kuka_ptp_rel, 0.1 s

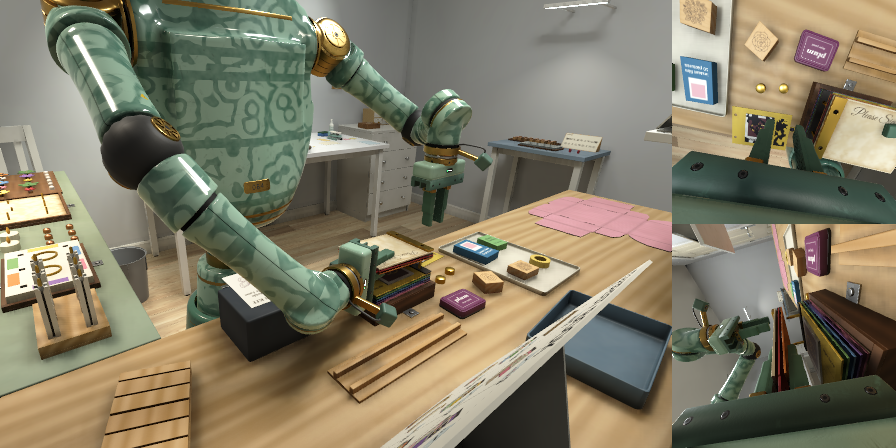R joints 68 5 -124 51 -133 -69 -32, 418 111 901, -22 97 -5, 0 -6 -100, 12. L joints 35 48 -38 117 106 -134 96, 393 275 940, 0 1 -100, -1 -100 -1, 27. Torso joints 390. Base. Camera 834 -365 1212, -71 60 -36, 64 77 3

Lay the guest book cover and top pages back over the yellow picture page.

R: PTP_REL {A1 -0.18, A2 -0.38, A3 -0.25, A4 -0.75, A5 -0.18, A6 -0.05, A7 0.16}
R: GRIP(0.1)
